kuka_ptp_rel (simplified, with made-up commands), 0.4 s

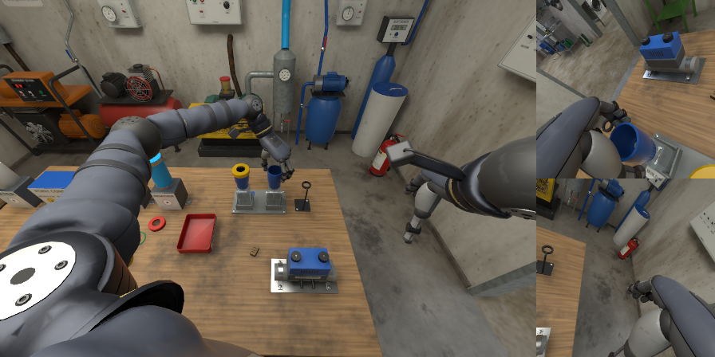R joints 110 40 -93 130 -109 88 -89, 445 -95 346, 0 0 -100, 100 0 0, 96, tips 15 -12 123, 21 106 124, 4 106 125, -13 107 122, -28 104 102. L joints 79 47 -86 71 121 -76 -81, 565 251 184, -1 1 -100, 14 99 1, 62, tips 15 -8 125, 24 -85 126, 6 -85 126, -10 -41 60, -21 -39 55. Torso joints 776. Base. Camera 121 39 669, 61 33 -72, 47 -88 0

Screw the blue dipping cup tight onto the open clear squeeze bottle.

R: PTP_REL {A1 0.08, A2 -0.03, A3 0.07, A4 -0.13, A5 0.14, A6 0.02, A7 -0.12}
L: PTP_REL {A1 5.97, A2 10.20, A3 -10.47, A4 19.45, A5 -14.99, A6 27.19, A7 46.40}
L: GRIP(61.0)
L: SET_thumb({thumb_x -0.1, thumb_y -1.3, thumb_z 0.0})
L: SET_index({index_x -1.0, index_y 0.4, index_z 0.0})
L: SET_ring({ring_x 0.1, ring_y 0.7, ring_z 3.1})
L: SET_little({little_x -0.4, little_y 0.0, little_z 1.3})
SET_torso({t1 -0.9})
